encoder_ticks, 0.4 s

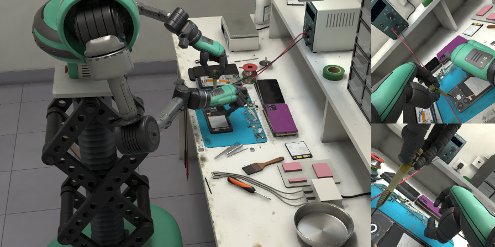R joints 14 19 -68 92 119 53 -89, 427 52 814, 60 12 -79, 77 16 62, 15, tips 17 26 106, 17 68 108, 7 44 74, -10 40 66, -21 39 59. L joints 3 49 -39 135 4 -72 53, 358 141 892, 7 1 -100, -99 11 -7, 5, tips 15 -37 124, 24 -57 125, 6 -57 125, -10 -43 57, -22 -42 52. Torso joints 343. Base. Camera 75 -1509 1888, 9 81 -58, 99 -12 -1
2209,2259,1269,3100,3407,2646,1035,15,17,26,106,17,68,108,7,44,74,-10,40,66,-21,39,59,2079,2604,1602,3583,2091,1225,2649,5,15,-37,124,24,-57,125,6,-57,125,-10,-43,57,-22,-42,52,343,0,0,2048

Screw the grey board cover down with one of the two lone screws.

2209,2259,1269,3099,3408,2646,1034,15,17,25,107,17,68,108,7,44,74,-10,40,66,-21,39,59,2250,2795,1526,3490,2643,1555,2050,0,16,-45,121,23,-52,124,6,-54,124,-10,-43,56,-22,-42,52,343,0,0,2048
